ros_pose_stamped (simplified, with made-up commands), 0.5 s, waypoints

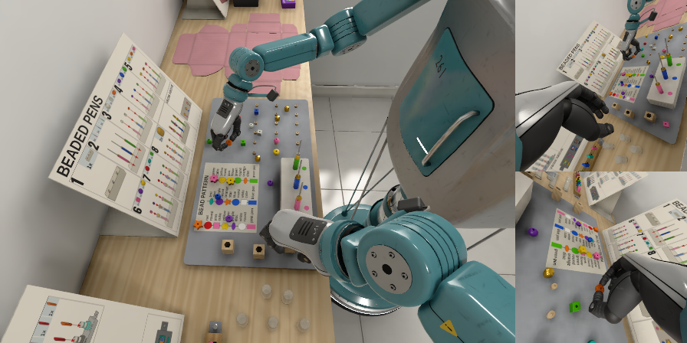R 542 -103 33, 1 1 -100, 62 79 1, 6, tips 17 31 106, 18 60 108, 6 44 70. L 392 250 212, 0 0 -100, -86 50 0, 20, tips 15 -29 125, 24 -64 125, 7 -65 126. Base. Camera 438 398 660, 2 -55 -84, -100 -3 -1
right_pose: {position: {x: 0.5417, y: -0.1030, z: 0.0328}, orientation: {x: 0.326, y: 0.945, z: 0.004, w: 0.002}}
right_gripper: {position: 0.0058}
right_thumb: {thumb_x: 0.0172, thumb_y: 0.0310, thumb_z: 0.1058}
right_index: {index_x: 0.0180, index_y: 0.0600, index_z: 0.1083}
right_middle: {middle_x: 0.0065, middle_y: 0.0436, middle_z: 0.0704}
left_pose: {position: {x: 0.3918, y: 0.2502, z: 0.2118}, orientation: {x: -0.498, y: 0.867, z: -0.002, w: 0.000}}
left_gripper: {position: 0.0204}
left_thumb: {thumb_x: 0.0152, thumb_y: -0.0291, thumb_z: 0.1246}
left_index: {index_x: 0.0238, index_y: -0.0641, index_z: 0.1254}
left_middle: {middle_x: 0.0069, middle_y: -0.0649, middle_z: 0.1258}
base: {forward: 0.0000, left: 0.0000, turn_left: 0.000}

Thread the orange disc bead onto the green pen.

right_pose: {position: {x: 0.4717, y: -0.0674, z: 0.1222}, orientation: {x: 0.373, y: 0.928, z: 0.002, w: -0.001}}
right_gripper: {position: 0.0044}
right_thumb: {thumb_x: 0.0171, thumb_y: 0.0316, thumb_z: 0.1054}
right_index: {index_x: 0.0181, index_y: 0.0585, index_z: 0.1077}
right_middle: {middle_x: 0.0064, middle_y: 0.0436, middle_z: 0.0708}
left_pose: {position: {x: 0.3916, y: 0.2505, z: 0.2126}, orientation: {x: -0.495, y: 0.869, z: -0.001, w: 0.001}}
left_thumb: {thumb_x: 0.0152, thumb_y: -0.0287, thumb_z: 0.1245}
left_index: {index_x: 0.0238, index_y: -0.0648, index_z: 0.1255}
left_middle: {middle_x: 0.0069, middle_y: -0.0650, middle_z: 0.1258}
base: {forward: -0.0001, left: 0.0007, turn_left: 0.000}
